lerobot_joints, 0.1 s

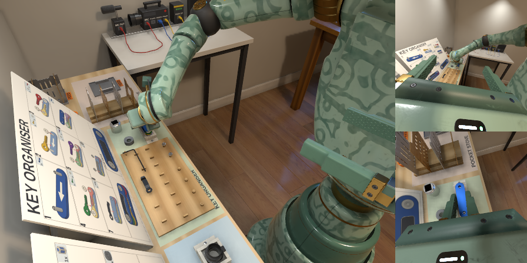R joints 65 54 -89 89 80 -118 -6, 452 -476 45, -1 -67 -74, -100 1 0, 21. L joints 23 28 -20 143 -120 65 -42, 341 17 354, 21 -97 -7, -97 -21 -12, 110. Torso joints 366. Base. Camera 613 134 577, -37 -63 -69, -87 50 1
{"right_j1.pos": 65.1, "right_j2.pos": 54.3, "right_j3.pos": -88.6, "right_j4.pos": 89.3, "right_j5.pos": 79.9, "right_j6.pos": -117.8, "right_j7.pos": -5.9, "right_grip.pos": 19, "left_j1.pos": 22.7, "left_j2.pos": 27.7, "left_j3.pos": -19.9, "left_j4.pos": 142.6, "left_j5.pos": -120.5, "left_j6.pos": 65.2, "left_j7.pos": -41.9, "left_grip.pos": 100, "t1.pos": 366.3, "forward.pos": 0.0, "left.pos": 0.0, "turn_left.pos": 0.0}

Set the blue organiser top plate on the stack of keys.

{"right_j1.pos": 64.9, "right_j2.pos": 54.2, "right_j3.pos": -88.7, "right_j4.pos": 89.1, "right_j5.pos": 79.6, "right_j6.pos": -117.4, "right_j7.pos": -5.9, "right_grip.pos": 10, "left_j1.pos": 22.7, "left_j2.pos": 27.7, "left_j3.pos": -19.9, "left_j4.pos": 142.6, "left_j5.pos": -120.5, "left_j6.pos": 65.2, "left_j7.pos": -41.8, "left_grip.pos": 100, "t1.pos": 366.3, "forward.pos": 0.0, "left.pos": 0.0, "turn_left.pos": 0.0}
